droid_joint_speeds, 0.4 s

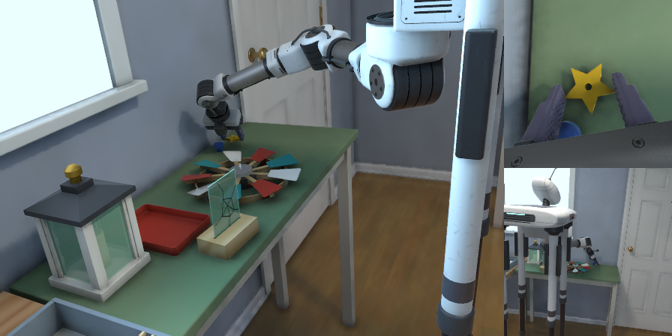R joints 51 92 -115 64 -115 73 103, 854 -372 37, 10 -59 -80, -98 -17 0, 51. Torso joints 657. Base. Camera 62 858 565, 47 -79 -40, -88 -47 -11

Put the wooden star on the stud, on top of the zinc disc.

[0.30, 0.31, 0.03, 0.99, -0.02, 0.11, 0.33, 0.63, -0.001, 0.000, 0.000, 0.000]
